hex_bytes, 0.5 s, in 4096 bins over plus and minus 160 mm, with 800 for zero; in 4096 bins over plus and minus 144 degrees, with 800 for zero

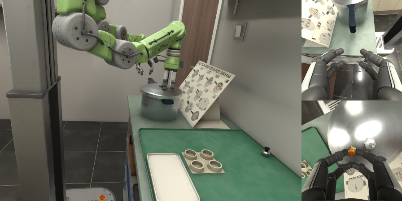R 112 245 915, 0 100 0, 18 0 98, 17, tips 18 -16 146, 18 16 146, -18 5 142, -18 -5 143. L -5 257 1309, 24 74 -63, -97 14 -21, 40, tips 18 28 147, 18 -28 147, -18 -28 146, -18 28 146. Base. Camera 409, 3 33 94, 99 -10 0

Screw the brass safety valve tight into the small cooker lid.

84D75B7FF7FD800AA7FB4800800800800800800800800800800800800800800800800800800AF0800800800800800800800800800800800800800800800
